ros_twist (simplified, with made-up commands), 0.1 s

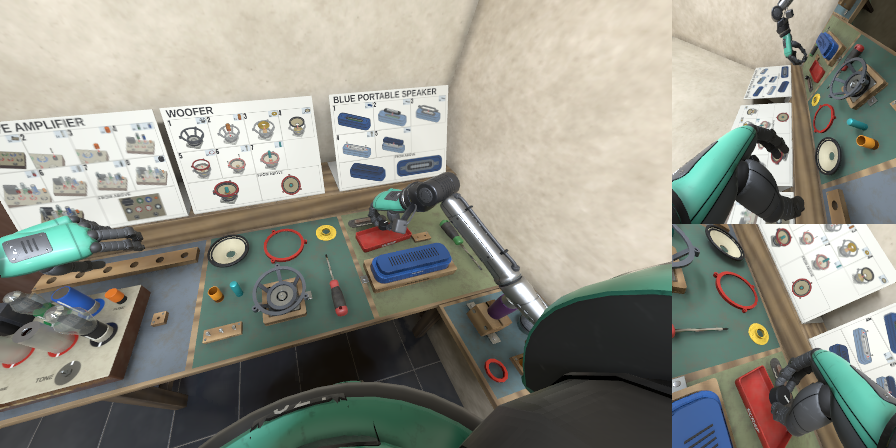R 474 -262 135, 10 -17 -98, 83 56 -1, 19, tips 15 32 123, 24 65 125, 5 66 124, -10 42 56, -22 42 51. L 437 327 242, 53 -7 -85, -26 94 -24, 60, tips 15 -9 125, 23 -84 125, 7 -84 125, -10 -40 66, -21 -38 59. Base. Head -14 46. Camera 89 -20 603, 66 -17 -73, -25 -97 1

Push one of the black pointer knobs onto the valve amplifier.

right_twist: {linear: {x: -0.082, y: 0.126, z: 0.033}, angular: {x: 0.02, y: 0.00, z: 0.67}}
right_gripper: {position: 0.004}
right_thumb: {thumb_x: 0.000, thumb_y: 0.000, thumb_z: 0.000}
right_index: {index_x: 0.000, index_y: 0.000, index_z: 0.000}
right_middle: {middle_x: 0.000, middle_y: 0.000, middle_z: 0.000}
right_ring: {ring_x: 0.000, ring_y: 0.000, ring_z: 0.000}
right_little: {little_x: 0.000, little_y: 0.000, little_z: 0.000}
left_twist: {linear: {x: 0.000, y: 0.000, z: 0.000}, angular: {x: 0.00, y: 0.00, z: 0.00}}
left_gripper: {position: 0.060}
left_thumb: {thumb_x: 0.000, thumb_y: 0.000, thumb_z: 0.000}
left_index: {index_x: 0.000, index_y: 0.000, index_z: 0.000}
left_middle: {middle_x: 0.000, middle_y: 0.000, middle_z: 0.000}
left_ring: {ring_x: 0.000, ring_y: 0.000, ring_z: 0.000}
left_little: {little_x: 0.000, little_y: 0.000, little_z: 0.000}
cmd_vel: {linear: {x: 0.000, y: 0.000}, angular: {z: 0.00}}
head: {pan: 0.00, tilt: 0.00}
